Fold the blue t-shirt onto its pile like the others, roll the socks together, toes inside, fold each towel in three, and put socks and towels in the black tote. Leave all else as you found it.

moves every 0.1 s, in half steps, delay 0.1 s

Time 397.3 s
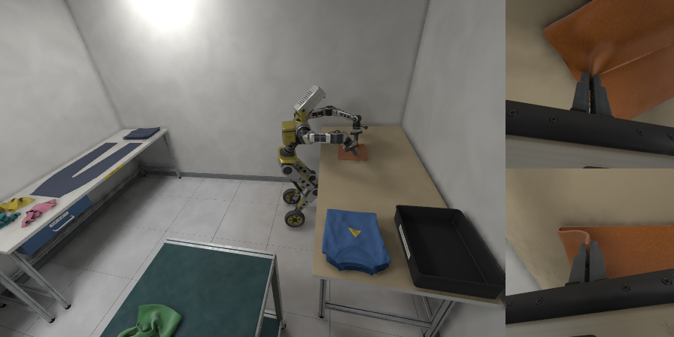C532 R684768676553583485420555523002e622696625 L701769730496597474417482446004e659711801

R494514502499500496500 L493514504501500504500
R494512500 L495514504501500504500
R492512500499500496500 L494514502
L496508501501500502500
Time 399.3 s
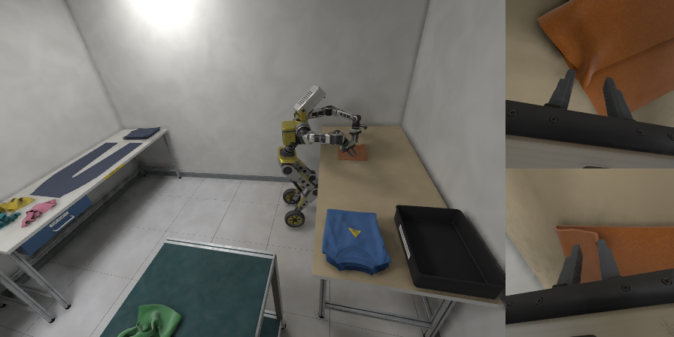C532 R679767677556582485422558522023e621697624 L699767731493597475418480446042e659711802

R487482504 L499476502
R492488502 L498484501
hold
L500500500
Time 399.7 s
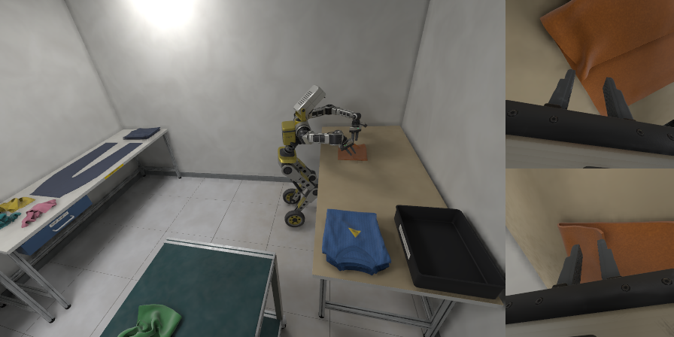C532 R677764678556582485422558522023e620696623 L698763731493597475418480446042e659709803

hold
R498500501498500501512 L500500500501498502494
R494500502501500504500 L496500501503486503500
R490498503502500508500 L490498503505472503500
R490496503503500510500 L487496504506466505500
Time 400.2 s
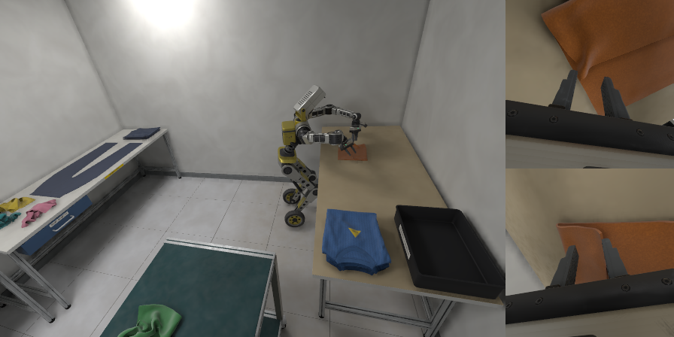C532 R676764678554583485420556523035e620695624 L698763732493597476422480440036e659709803

R489498504503500510500e496488501 L487496504506466505500
R489498504503500510500 L489498504506466505500
R489498504504500511500 L489498504506466505500
R489498504504500511500 L489496504506466506500
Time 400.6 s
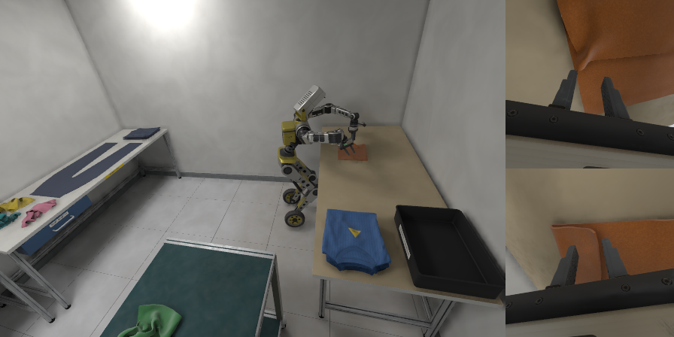C532 R673763679548587487416550524035e619694624 L695763732496598479441480422036e658706805

R488498502503500510500 L487496504506466506500
R488496502503500510500 L487498504506466505500e497482503
R489496504503500510500 L487498504506466505500
R489498504503500510500 L487496504506466505500
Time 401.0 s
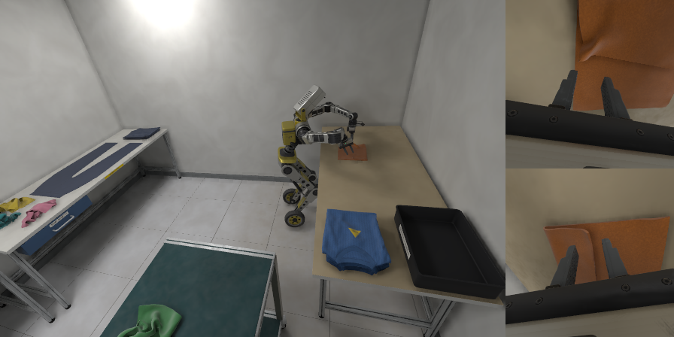C532 R671763680541591489413542525035e618693623 L692762733498598482464482408036e658703805

R489498504503500510500 L487498504506466505500
R488498502503500510500 L489496504506464505500
R488498502501500510500 L487498504506464506500
R489498504503500510500 L486498502506466506500
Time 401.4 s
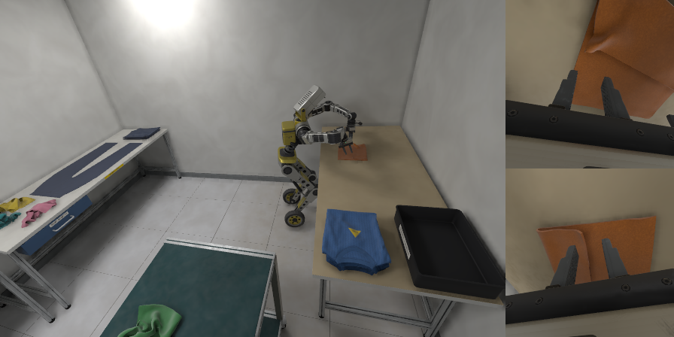C532 R668762680534593491410536525035e618693623 L689761734498599485490485402036e657701806

R489498504503500510500 L486496502506466505500
R489496504503500510500 L487496504506466505500
R489496504503500510500 L487498504506466505500
R489500504503500510500 L487502504506466505500
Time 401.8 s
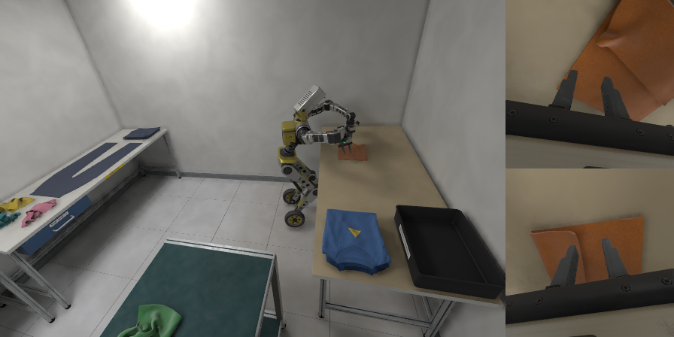C532 R666762681527596493408528526035e617692623 L686761735498599489516490402036e657698805

R488504502503500510500 L487504504503466503500
R488506502503500510500 L487506504502464501500
R490506503502500508500 L487506504504464501500
R490506503502500508500 L487506504504464501500
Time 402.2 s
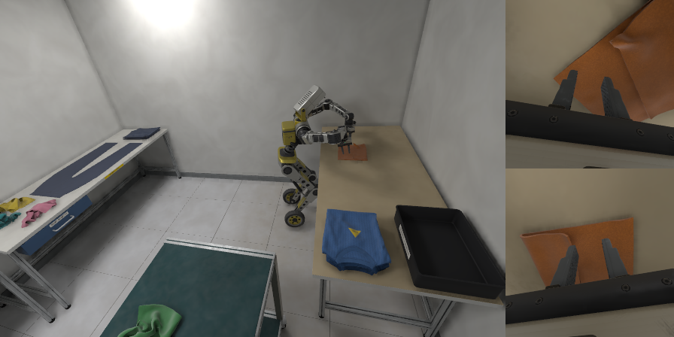C532 R663762681521598495406521526035e617693623 L683762736499600491542493409036e656697806

R489506504503500510500 L486504502502464501500
R489504504503500510500 L487504504502464501500
R489504504502500508500 L485506505504464501500
R489504504500500508500 L485506505504464501500
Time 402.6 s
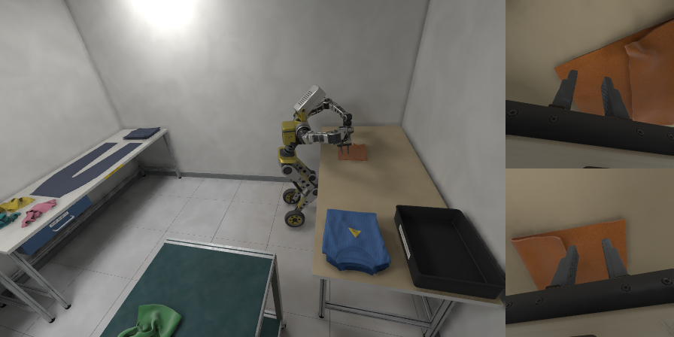C532 R661763682515599497405515527035e618693623 L680763737500600494564495424036e656695806

R489504504500500508500 L486506502502466501500e497486497
R490504503503500510500 L487506504502466501500
R490506501503500510500 L487506504504464501500
R488506502502500508500 L485506505504464501500
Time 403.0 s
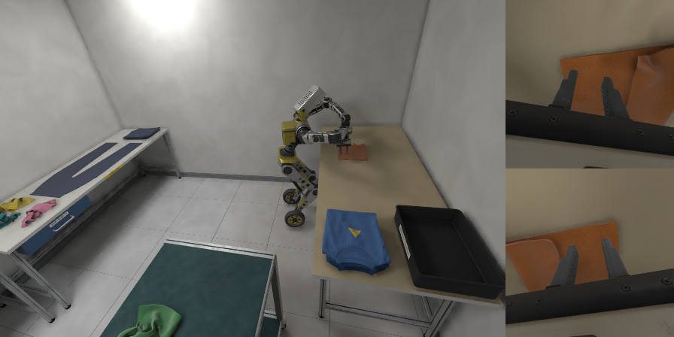C532 R659764683508600498404508527035e618693623 L677764737501600496582497443036e655692806

R489504504502500508500 L484506503502464501500
R489504504502500508500 L484504503502464501500
R490504503502500508500 L487506504505468503500
R494502502 L492504502502480501500
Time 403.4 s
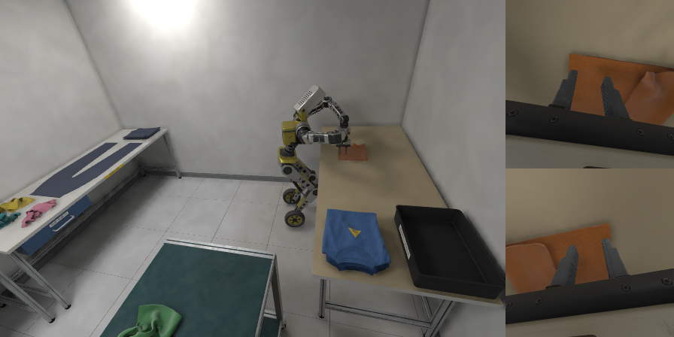C532 R656765683502600499404502527035e619694623 L674765738500600499594499467036e655690805

R498500501501500502500
hold
hold
L525496486500500500464
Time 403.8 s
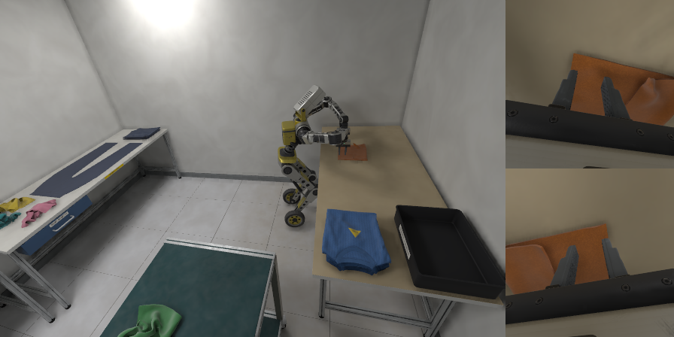C532 R655766683501600500404501527035e619694623 L673766738500600500596500473036e654690805

L551492474
L559490467
L559490467
L559490467500500500500
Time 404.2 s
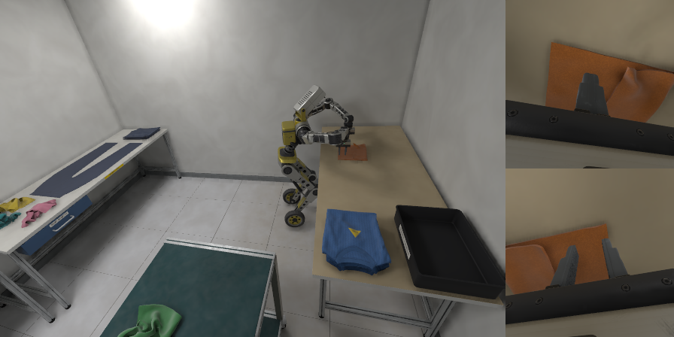C532 R656766683501600500404501527035e619694623 L684764733500600500596500473000e656692799

L559494467
L555504468
L554516471
L553520473
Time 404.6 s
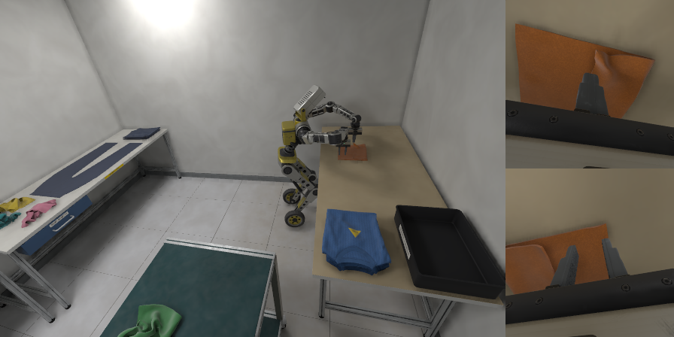C532 R656766683501600500404501527035e619694623 L696764726499600500596501473000e657697787

L549522477
L531522486
L511524496
L502524501
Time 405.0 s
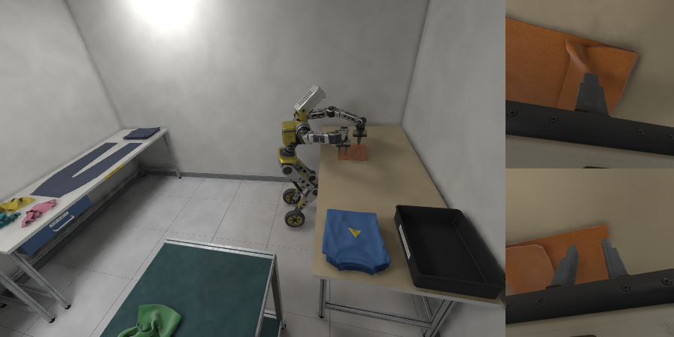C532 R656766683501600500404501527035e619694623 L704768722499600500596501473000e657704776

L501522504
L498514507
L493508511
L491504513
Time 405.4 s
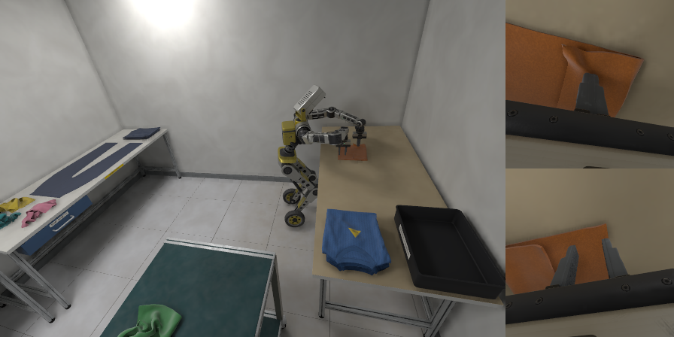C532 R656766683501600500404501527035e619694623 L704772723500600500596500473000e657706777

L491504513
L493504512
L491504511
L491502513
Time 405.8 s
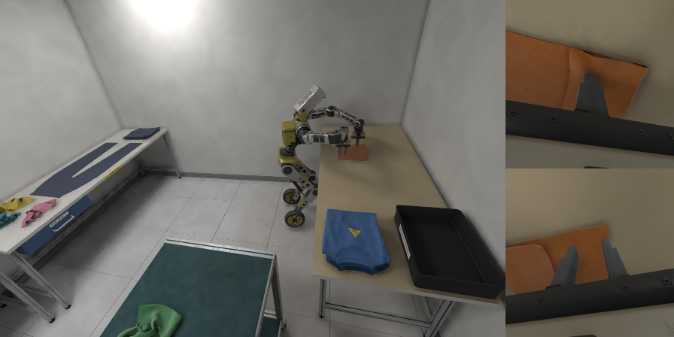C532 R656766683501600500404501527035e619694623 L702773726500600500596500473000e658705781

L491502513
L491504513
L490504514
L490502514
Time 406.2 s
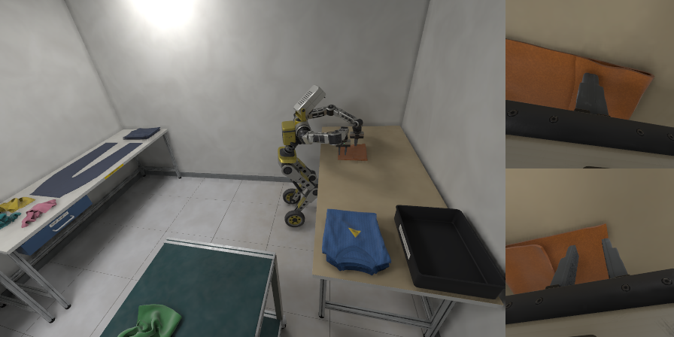C532 R656766683501600500404501527035e619694623 L700774729500600500596500473000e658704785

L490502516
L490502516
L491502513
L492502509
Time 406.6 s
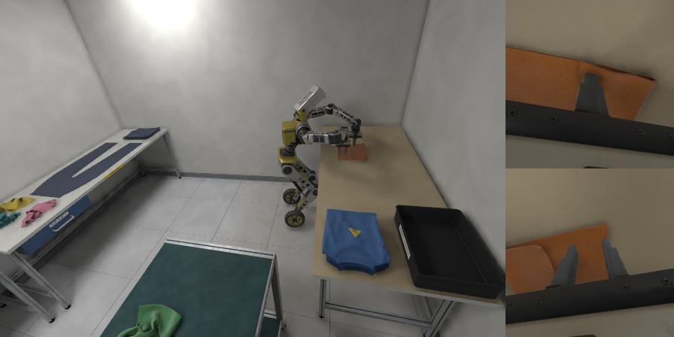C532 R656766683501600500404501527035e619694623 L698774732500600500596500473000e658703790

L495502506
L497502505
L497504505
L497504505
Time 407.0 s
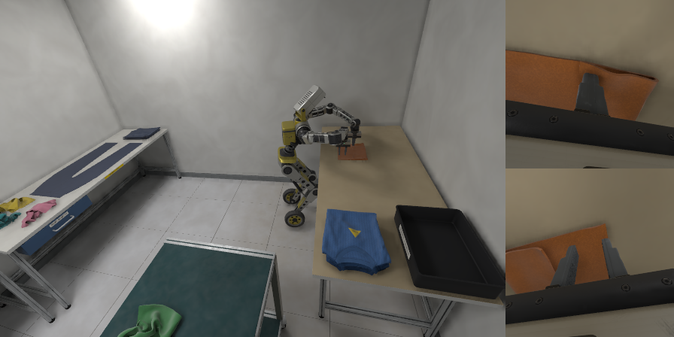C532 R656766683501600500404501527035e619694623 L697775733500600500596500473000e658702792

L497504503
L499502502
hold
hold
L496494501500500500536
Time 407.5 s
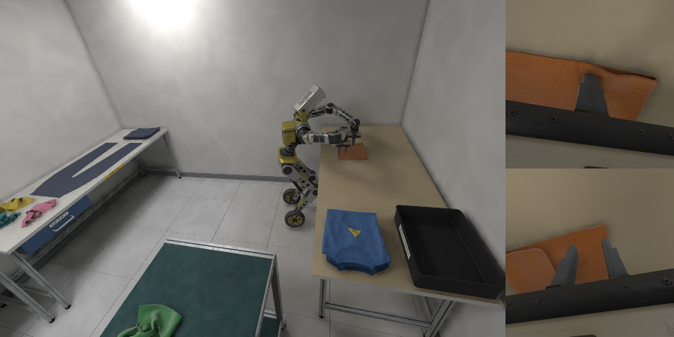C532 R655766683501600500404501527035e619694623 L696775734500600500596500473000e658702792

L494484502
L494478500
L496478499
L496478499
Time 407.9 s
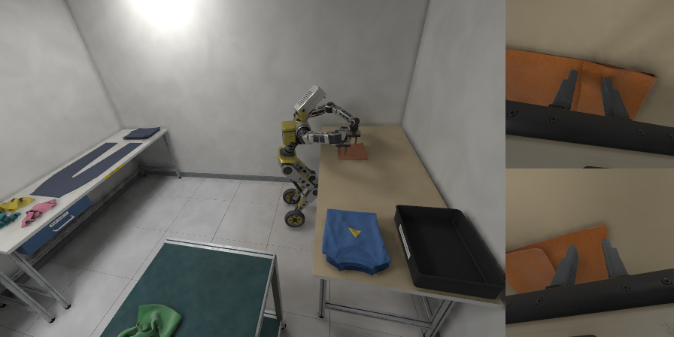C532 R656766683501600500404501527035e619694623 L695772734500600500596500473036e658700793

L492478502
L473480506
L454484508
L445486511
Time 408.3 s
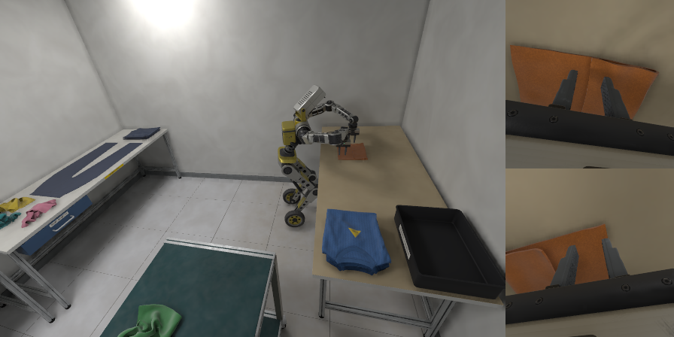C532 R656766683501600500404501527035e619694623 L691767735500600500596500473036e657697796

L443488511
L449496510e492478521
L457508509e494484514
L459516510
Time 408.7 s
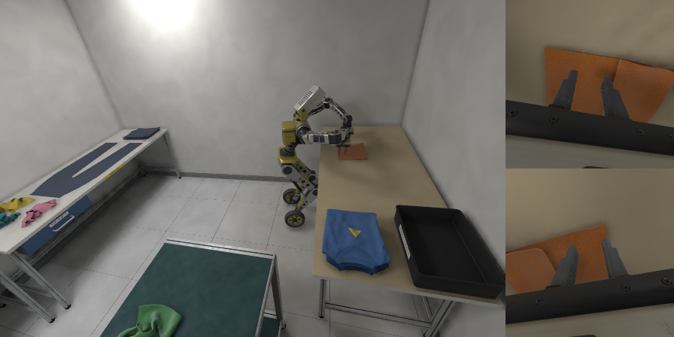C532 R656766683501600500404501527035e619694623 L680766737500600500596500473036e656692802

L461514510
L475508506
hold
hold
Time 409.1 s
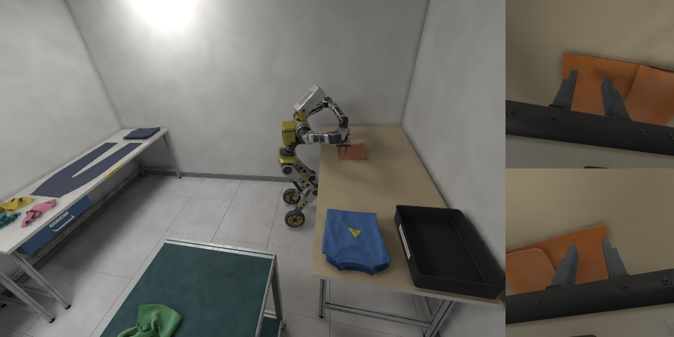C532 R655766683501600500404501527035e619694623 L673768738500600500596500473036e655690804

hold
R501514502 L492510502
R502528501 L485520505
R504536501e510506505 L481524508
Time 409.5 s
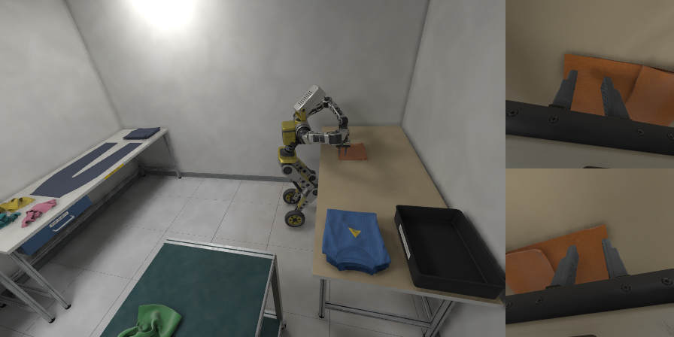C532 R656768684501600500404501527035e619695623 L672770739500600500596500473036e655691804

R506534498 L483520505
R504526499 L489518504
R500520500 L496518501
R500518500 L500520500
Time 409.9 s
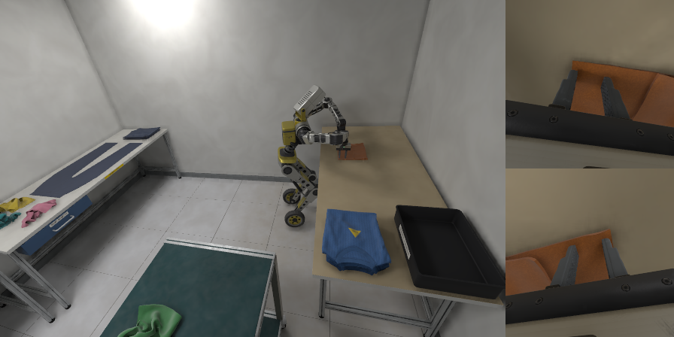C532 R657774683501600500404501527035e621697624 L669774740500600500596500473036e655692805

R500516500 L500518500
R500510500 L500510500
R500508500
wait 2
R500508500501500502496 L500506500501500502496
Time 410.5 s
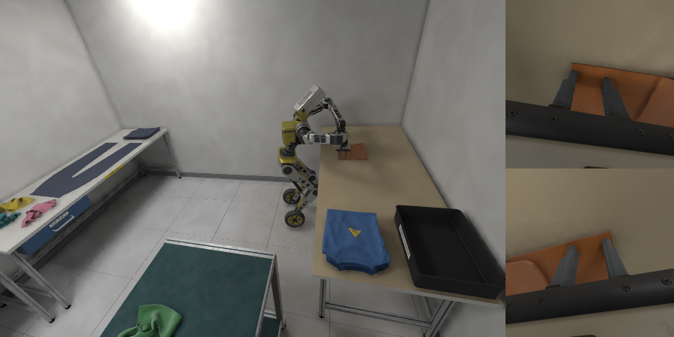C532 R656776684501600500404501527035e622698624 L669776740500600500596500473036e656694805

hold
R500508500500500500496 L500506500500500500496
hold
R498508501501500502496 L500506500501500502496
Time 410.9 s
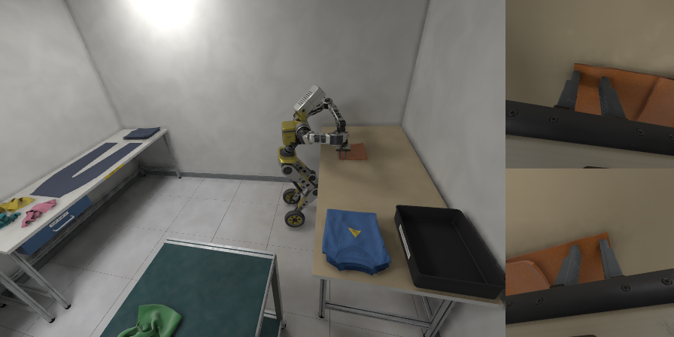C532 R657776684501600500404501527028e622698625 L669776740500600500596500473029e656694805

hold
R498508499501500502496 L500506500500500500496
hold
R498508499500500500496 L498506501501502502496
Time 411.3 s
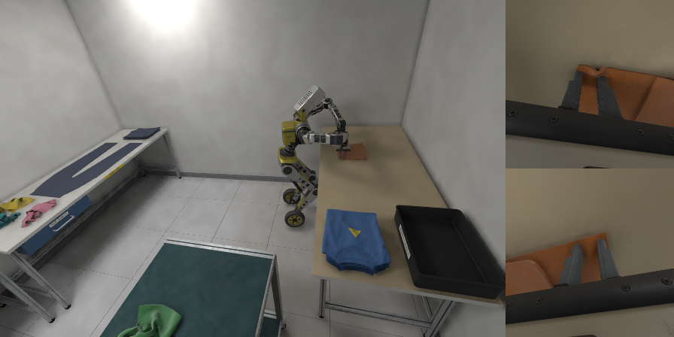C532 R657776684501600500404501527022e622698624 L669776740500600500596500473022e656694805

hold
R498508499501500502496 L499506502502500501496
hold
R499508498501500502496 L501506502500500500496
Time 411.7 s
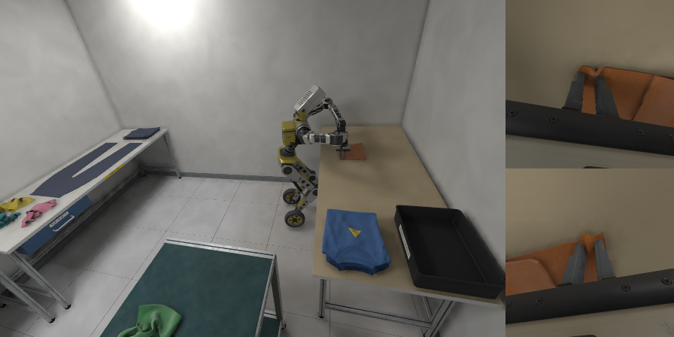C532 R657776684501600500404501527016e622698624 L669776739500600500596500473017e656694805

hold
R498508499499502502497 L501506502501500502496
hold
R498508499499500502497 L501506502502500499496
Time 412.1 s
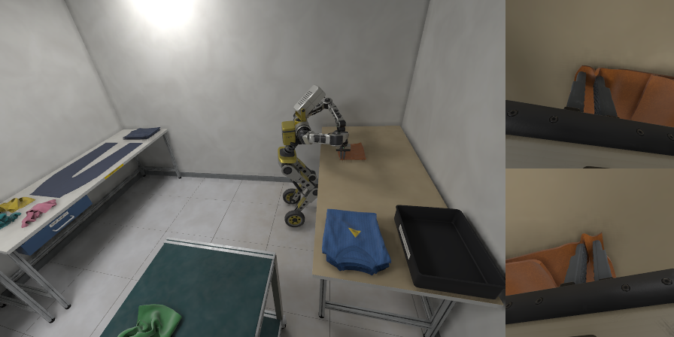C532 R657776684501600500404501527011e622698624 L669776739500600499596500473013e656694805

hold
R499508498500500500497 L501506502500500500497
L501506502501500502497
L501506502502500501505
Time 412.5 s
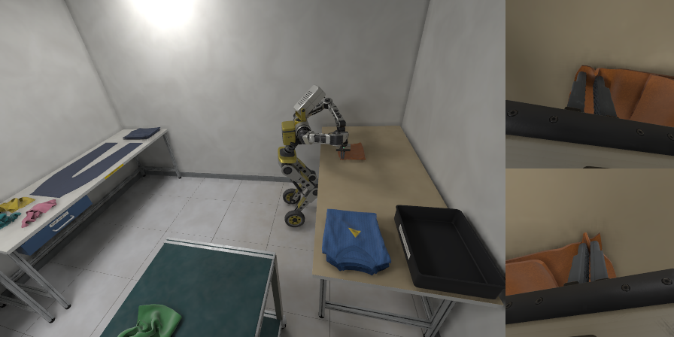C532 R657776684501600500404501527004e622698624 L669776739500600499596499472012e656694805

hold
hold
R499508498501500502505
hold
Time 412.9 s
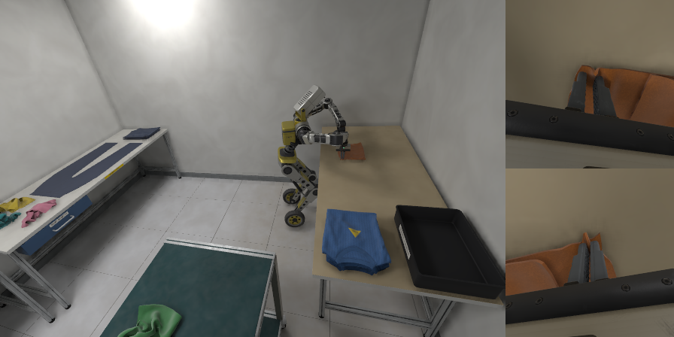C532 R657776684501600500404501527004e622698624 L669776739500600500596500472012e656694805

hold
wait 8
L501506502500498500490
hold
hold
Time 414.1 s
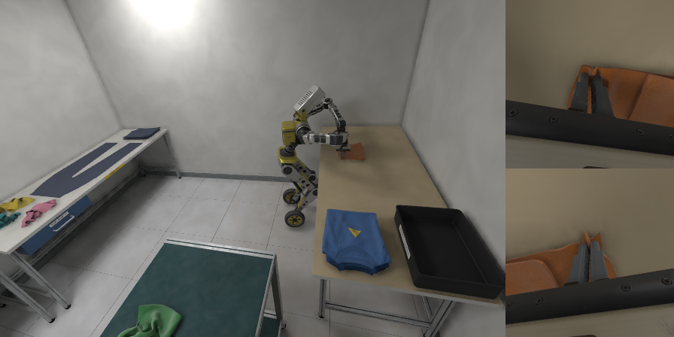C532 R657776684501600501404501527004e622698624 L669776739500600499596500473004e656694805

L501504504
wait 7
R499502498498500501492 L501498504
R499494498 L501490504
R499488498 L501486504
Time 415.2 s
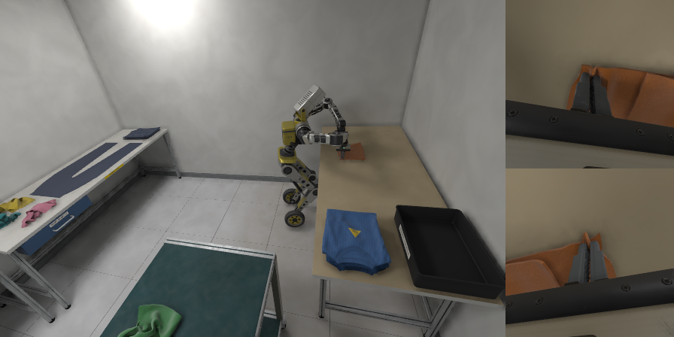C532 R657776684501600500404501527004e622698624 L669775739500600499596500473004e656694805

R499482498 L501484502
R501480498 L504482501
R503480497 L507480502
R506480498 L509478501
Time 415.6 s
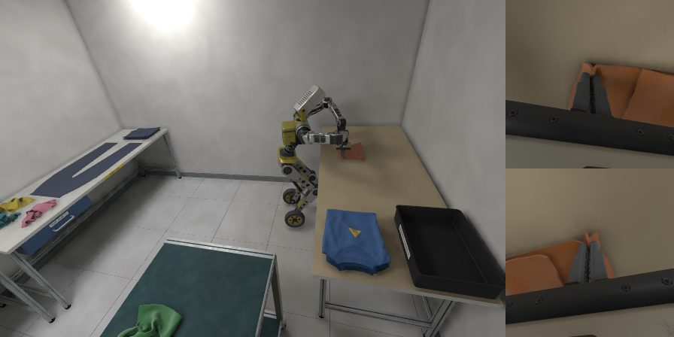C532 R657772684501600500404501527004e621697624 L670772739500600499596500473004e655692805

R508478498 L509478501
R507478496 L509480501
R507480496 L509480501
R511480496 L513480500
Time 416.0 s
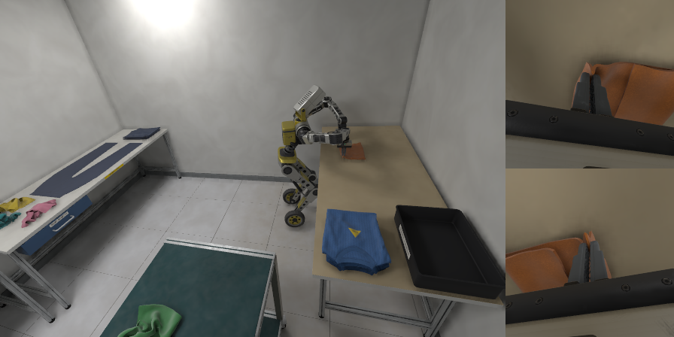C532 R658767683501600500404501527004e620695624 L671768739500600499596500473004e654690806

R515480495 L516478499
R517480495 L520478498
R517480495 L520478498
R519480494e502486506 L520480498
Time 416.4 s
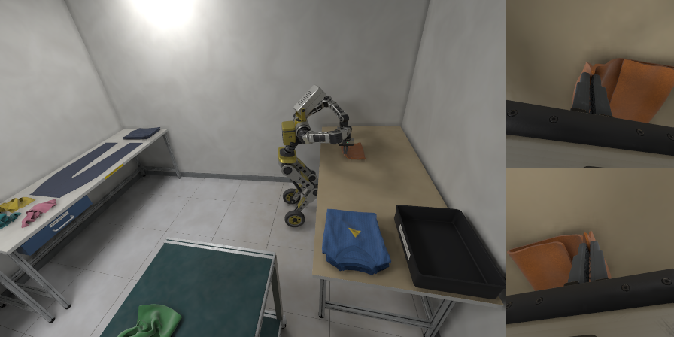C532 R662763683501600500404501527004e621694625 L675763738500600499596500473004e654689805

R519480494 L521480500
R522484495 L525484499
R525488494 L529488498
R527490492 L529490498
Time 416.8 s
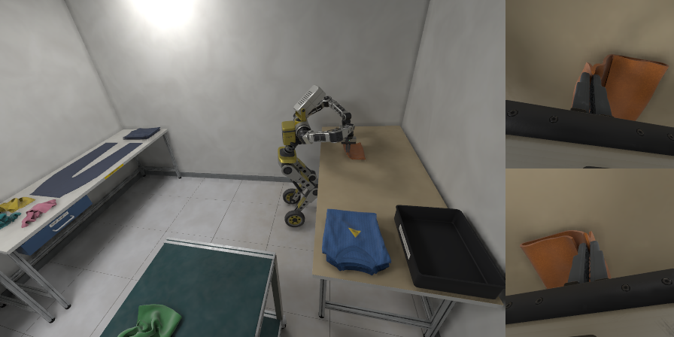C532 R666759682501600500404501527004e621692626 L679759737500600499596500473004e654689804

R527490492 L529490498
R527490494 L529490498
R527492494 L529490498
R525498492 L529498498
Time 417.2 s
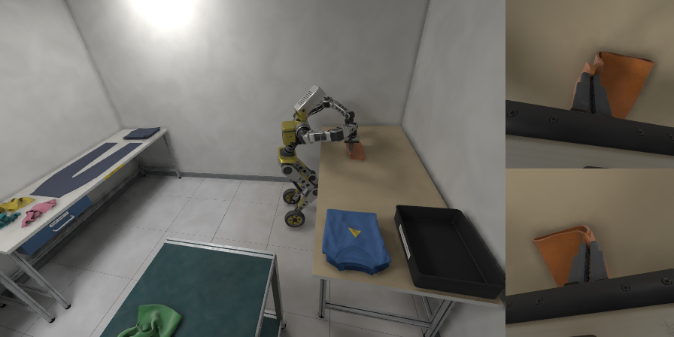C532 R672757681501600500404501527004e623691628 L685757736500600499596500473004e655689801

R525506492 L529506498
R525510492 L529510498
R527510492 L529510498
R527510492 L529508498
